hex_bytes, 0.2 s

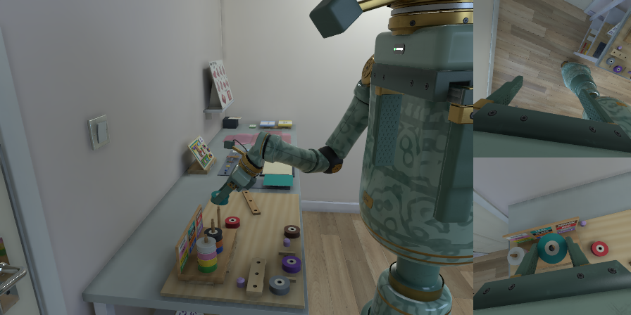R -59 413 895, -66 74 12, 18 -1 98, 52. L 152 110 274, 0 100 0, 1 0 100, 110. Base. Camera 611, -1 31 95, 100 3 0

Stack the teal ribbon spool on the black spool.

8306AA8AA8288197BF9AD800800800800800800000800800800
